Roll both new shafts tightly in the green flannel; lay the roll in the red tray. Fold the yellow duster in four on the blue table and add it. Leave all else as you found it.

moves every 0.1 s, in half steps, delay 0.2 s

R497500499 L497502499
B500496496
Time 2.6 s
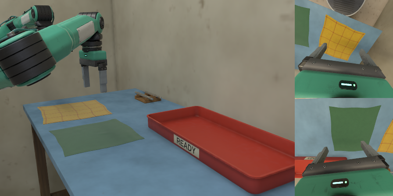C514 R455553493501600500439500579110e436516403 L388540580500600500439500580110e327500649

B501486487
B501473475
L503500493 B502460462
B501449452
B501441445
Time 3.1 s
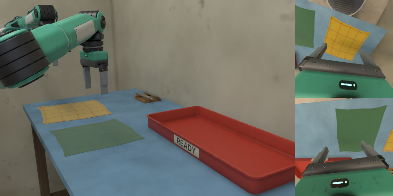C514 R459553480501600500443501582110e436516395 L396540570500600499444500583110e336500645

B501437441
B501436440
B501439442
B501444447
B501452454
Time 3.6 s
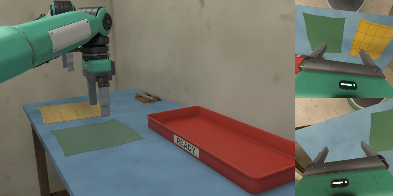C514 R469553424501600500461500592110e429516347 L426540525499600500462500592110e381500612

B501463465
B501477477
B501490490
hold
hold
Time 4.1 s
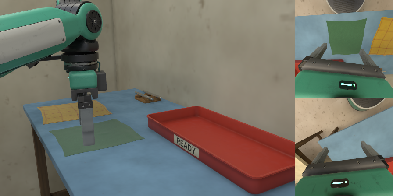C514 R469553387501600500474500597110e417516314 L440540493499600500474500597110e409500582

hold
hold
hold
hold
hold
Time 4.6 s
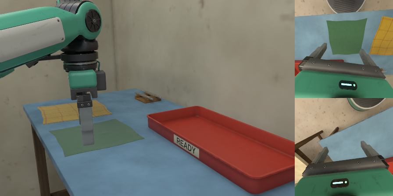C514 R469553388501600500474500597110e417516313 L440540494499600500474500597110e410500582

R496502505503500501500
R495502515505502501500
R491502531512506504500
R488502549519510507500
R483502564526514512500
R478498579533518515500e511490510
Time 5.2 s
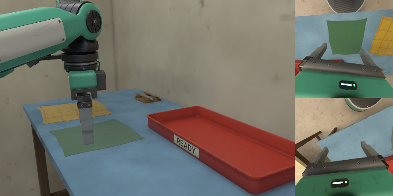C514 R468553391499600504476496597110e417516313 L440540494499600500474500597110e410500582

R474492596539522521500e513488511
R470482608543528528500e517488513
R469472618545534536500e521488515
R470460624548540544500e525490518
R474448626551546553500e525492518
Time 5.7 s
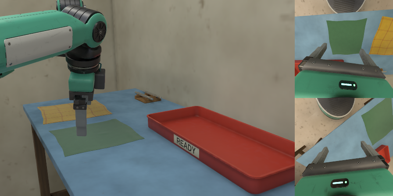C514 R462551413486593535497464593110e421514316 L440540494499600500474500597110e410500582

R483436625550552563500e526492519
R497426621547556572500e529494520
R513420614545560581500e531496523
R533420604541564590500e531496523
R553428590536566597500e533500524
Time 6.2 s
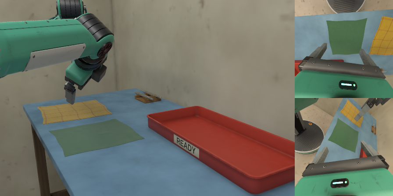C514 R457537446472557578557444561110e428510321 L440540494499600500474500597110e410500582

R572446576532566602500e536502527
R589468561529566604500e536504527
R596494547524566608500e536508527
R598520534520564610500e536508527
R592548521516564610500
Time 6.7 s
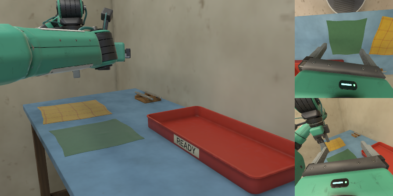C514 R472521468497513599599510501110e437509329 L440540494499600500474500597110e410500582

R581572509509562607500
R566590500505560600500
R549602491501556593500
R529610487498554588500
R510608482494550579500
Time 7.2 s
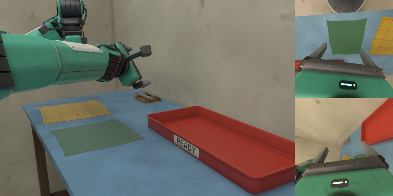C514 R495534473539521590537586464110e446512336 L440540494499600500474500597110e410500582

R496602479492544571500e522510524
R486590478490538560500e520512521
R480578479489532551500e517510520
R475564482490526541500e513504518
R477548486491522531500e511506514
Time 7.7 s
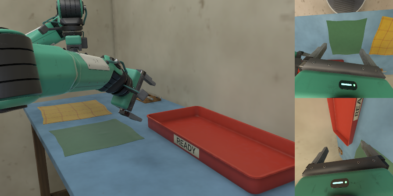C514 R498561469547556568457582461110e452515342 L440540494499600500474500597110e410500582

R482534490493516523500
R489520493495508515500
R493508497
hold
hold
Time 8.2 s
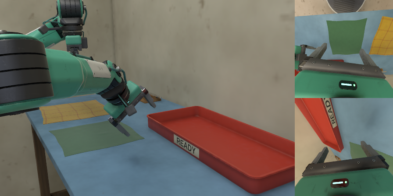C514 R494573465540573556431564466110e454516345 L440540494499600500474500597110e410500582

hold
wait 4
R470506497490502506500 L508508528502508499460
R442510493481504514500 L519518558503516498460
R423512493475504520500 L527526587505522497460
R419514491471504522500 L532528598506528499460
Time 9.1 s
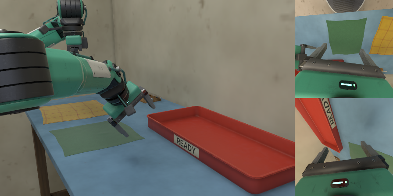C514 R492573464539575554430561465110e454515345 L440540496500600500476500597100e410501583

R418514489470502523500e511460540 L533528604506530499500
R417514490470502523500e511458545 L535530607507530496500
R416514488470504523500e512464547 L535530607507528496500
R416514488470504523500e512470551 L536530605508528498500
R417512487471504525500e512472554 L538528604508530498500
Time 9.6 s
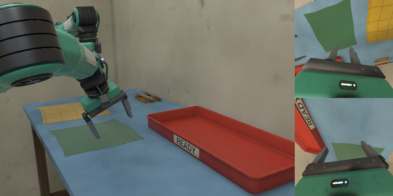C514 R471577462524592531419537455110e456506354 L449547521502600504500496600038e400512597

R418510489472504524500 L536530605508530498500
R425508489475504520500 L535530603507530496500
R438508491477502516500 L535530603507530496500e460522527
R464506494487502510500 L538528604507530496500
R486502497496500505500 L538528604508530498500
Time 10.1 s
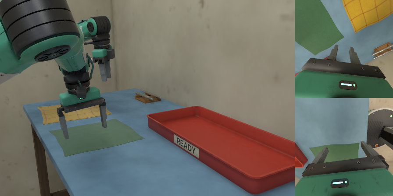C514 R450579459505600506412507452110e459499367 L459555549507599509527490596038e389522607

L537528602508530498500
R500502500 L537528602507530496500
L537528602507530496500e477512512
L537528602507528496500
L538526601507528496500
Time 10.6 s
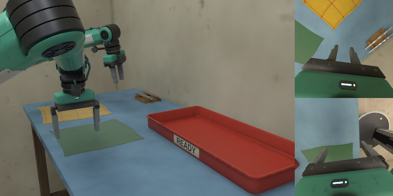C514 R446580458500600500412500452110e460498370 L469563577512599512551484584038e381528612

L539528603507530496500
L539528603507530496500
L538528601507530496500
L538528601507530496500
L538526596507528496500e519506493
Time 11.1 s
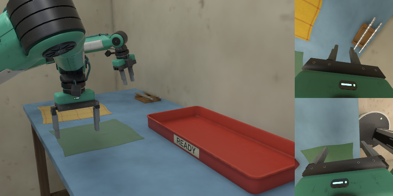C514 R446580458500600500412500452110e460498371 L480570605518598513571478567038e379531614

L532522579507524496500
L524514558505518497500
L512508528503510498500
hold
L501498497
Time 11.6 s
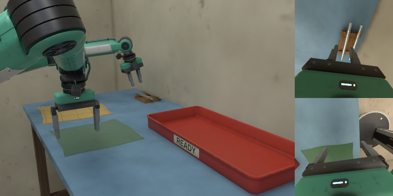C514 R446580458500600500412500452110e460498371 L488577628523596513584474548038e383534612

hold
hold
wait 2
R499502498 L498500497
hold
L498500497
